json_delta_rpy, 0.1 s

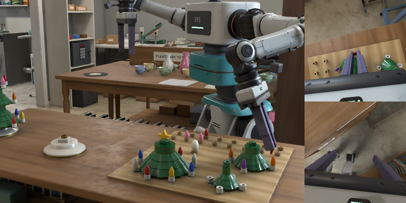R 404 -176 1032, 0 0 -100, 0 -100 0, 128. L 282 663 852, -23 29 -93, 80 60 -1, 12. Base. Camera 955 1465 1203, -37 -90 -23, -92 38 0

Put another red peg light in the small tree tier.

{"left": {"position": {"x": 19.3, "y": 10.2, "z": -0.7}, "grip": 0.06}}
